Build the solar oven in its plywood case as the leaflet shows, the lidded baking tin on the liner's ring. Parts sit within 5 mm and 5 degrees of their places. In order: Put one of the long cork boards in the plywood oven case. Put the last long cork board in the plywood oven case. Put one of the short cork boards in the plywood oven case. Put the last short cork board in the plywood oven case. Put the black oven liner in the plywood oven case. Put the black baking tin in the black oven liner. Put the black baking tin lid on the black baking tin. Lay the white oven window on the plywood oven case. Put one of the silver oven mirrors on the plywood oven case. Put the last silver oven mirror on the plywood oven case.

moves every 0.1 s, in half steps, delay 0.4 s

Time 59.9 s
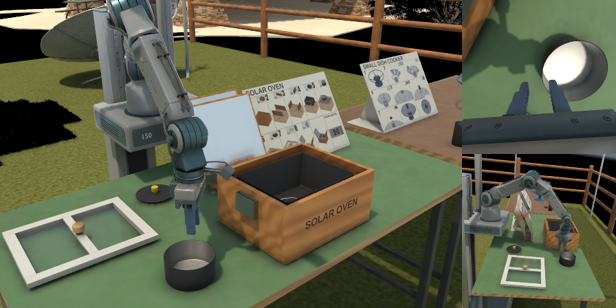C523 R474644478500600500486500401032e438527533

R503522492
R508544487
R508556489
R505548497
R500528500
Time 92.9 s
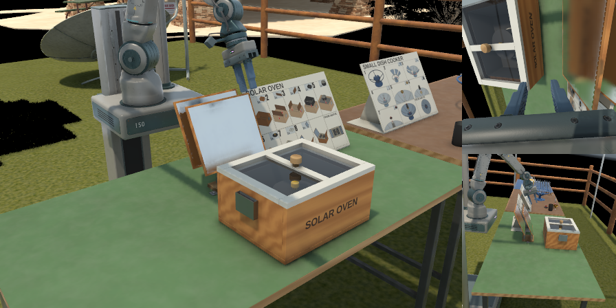C523 R509586581525591468444541572036e432479638

R482508533498500498500
R491504515
R500502502
hold
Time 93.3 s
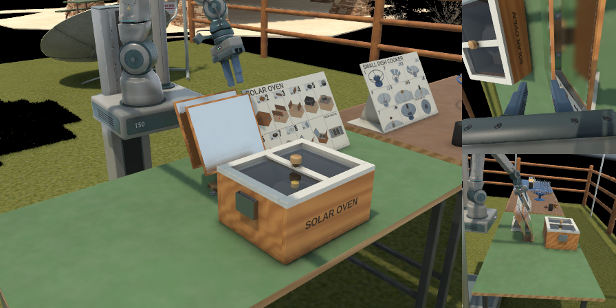C523 R502587594526590466444543571036e423478641

R500500498
R487510483
R468524464
R461534453
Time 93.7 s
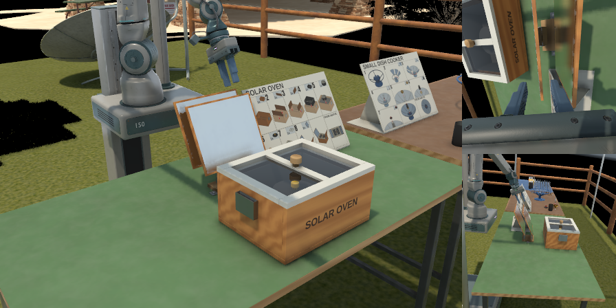C523 R499588599527590466444544571036e420478642

R467536456
R480536462
R487538469
R493536472
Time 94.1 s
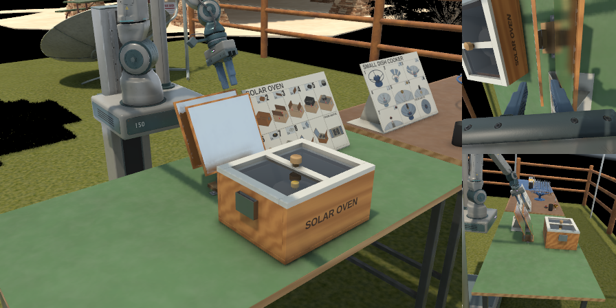C523 R496590595527590466444544571036e421478641

R495534473
R497522481
R499510492
hold
